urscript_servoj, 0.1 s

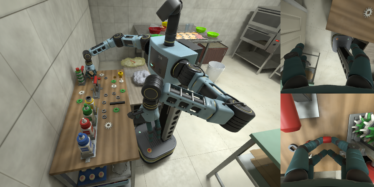R joints 75 64 -95 64 92 -70 19, 499 -501 906, 1 0 -100, 95 -32 1, 13, tips 19 -14 131, 19 16 131, -19 7 128, -19 -6 128. L joints 106 86 -88 124 -79 104 -50, 362 340 1140, 0 0 -100, 0 -100 0, 112, tips 19 66 131, 19 -66 131, -19 -66 131, -19 66 131. Torso joints 782. Base. Camera 555 617 1628, -35 -66 -66, -90 43 5
servoj([1.3085, 1.1182, -1.6651, 1.1143, 1.6110, -1.2155, 0.3244]) # right
rq_move(224) # right
set_thumb([0.019, -0.014, 0.131]) # right
set_index([0.019, 0.016, 0.131]) # right
set_middle([-0.019, 0.007, 0.128]) # right
set_ring([-0.019, -0.006, 0.128]) # right
servoj([1.8436, 1.5002, -1.5378, 2.1726, -1.3793, 1.8100, -0.8755]) # left
rq_move(0) # left
set_thumb([0.019, 0.066, 0.131]) # left
set_index([0.019, -0.066, 0.131]) # left
set_middle([-0.019, -0.066, 0.131]) # left
set_ring([-0.019, 0.066, 0.131]) # left
set_torso([0.782])
set_base([0.000, 0.000, 0.0000])

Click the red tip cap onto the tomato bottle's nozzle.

servoj([1.3159, 1.1242, -1.6619, 1.1208, 1.6097, -1.2269, 0.3252]) # right
rq_move(254) # right
set_thumb([0.019, -0.008, 0.129]) # right
set_index([0.019, 0.005, 0.127]) # right
set_middle([-0.019, 0.004, 0.127]) # right
set_ring([-0.019, -0.003, 0.127]) # right
set_base([0.000, 0.000, -0.0006])
